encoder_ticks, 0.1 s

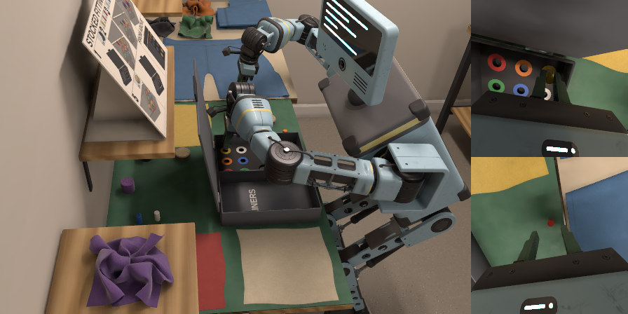R joints 143 78 -92 120 -87 92 -137, 466 -386 86, 21 0 -98, 0 -100 0, 45. L joints 130 -6 -85 74 80 -93 79, 543 -108 52, 22 0 -98, -1 -100 0, 15. Torso joints 261. Base. Camera 678 1140 1126, -10 -73 -67, -99 10 3
3675,2934,1004,3417,1053,3097,486,45,3529,1980,1082,2888,2961,987,2944,15,261,0,0,2048

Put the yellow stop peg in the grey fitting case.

3674,2934,1003,3418,1052,3096,486,45,3528,1982,1075,2892,2962,994,2947,11,261,0,0,2048
